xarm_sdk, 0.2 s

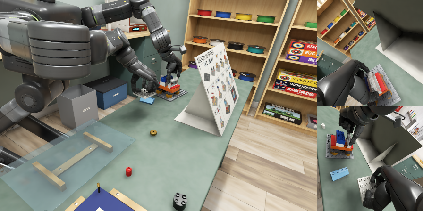R 442 -96 854, 0 0 -100, 99 14 0, 15, tips 17 25 107, 17 67 108, 7 44 65, -10 43 57, -22 41 52. L 564 99 851, 1 0 -100, -61 -79 0, 37, tips 15 -11 124, 15 -83 125, 7 -44 66, -10 -40 59, -21 -40 54. Base. Camera 492 -760 1173, 1 87 -49, 100 3 8
right.set_servo_cartesian([441.5, -96.4, 854.1, 180.0, -0.1, 97.8])
right.set_gripper_position(136)
right.move_thumb(17.2, 25.3, 106.7)
right.move_index(17.4, 67.1, 108.1)
right.move_middle(6.6, 44.3, 64.9)
right.move_ring(-10.0, 42.5, 57.1)
right.move_little(-21.8, 41.4, 51.7)
left.set_servo_cartesian([564.4, 99.4, 851.0, -179.8, -0.3, -37.9])
left.set_gripper_position(327)
left.move_thumb(14.6, -11.4, 124.3)
left.move_index(14.6, -83.2, 125.3)
left.move_middle(6.6, -43.6, 65.9)
left.move_ring(-9.6, -40.2, 58.9)
left.move_little(-21.2, -39.9, 53.5)
base.move(0.0, 0.0, 0.0)

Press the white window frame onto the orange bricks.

right.set_servo_cartesian([442.2, -96.1, 854.0, 180.0, 0.0, 97.8])
right.set_gripper_position(0)
right.move_thumb(16.2, 28.3, 104.7)
right.move_index(17.4, 62.1, 107.1)
right.move_middle(6.6, 44.3, 64.8)
right.move_ring(-10.1, 42.8, 57.1)
right.move_little(-21.4, 41.4, 51.6)
left.set_servo_cartesian([564.0, 100.2, 841.8, -180.1, 0.0, -38.0])
left.set_gripper_position(196)
left.move_thumb(18.0, -48.1, 115.4)
left.move_index(19.3, -46.3, 116.4)
left.move_middle(6.6, -44.6, 62.9)
left.move_ring(-9.7, -41.1, 57.3)
left.move_little(-21.2, -40.9, 51.5)
